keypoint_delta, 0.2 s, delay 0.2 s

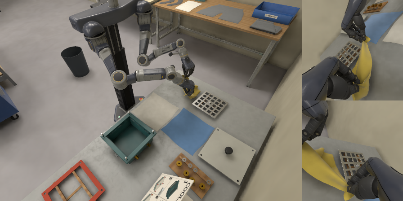R 212 808 753, 9 100 1, 99 -9 9, 0, tips 13 39 125, 18 51 126, 4 51 126, -13 47 121, -28 49 109. L 225 806 921, 3 100 -8, -44 8 89, 0, tips 15 -38 126, 24 -49 125, 5 -49 126, -13 -47 122, -28 -49 109. Base. Camera 916, -4 76 65, 100 5 0

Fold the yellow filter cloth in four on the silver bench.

R488457491511499498511497490t505526489i502485494m501493497r500500500l500500500 L533458495507499487506496487t503473489i496512495m500508496r500500500l500499500 B500500500
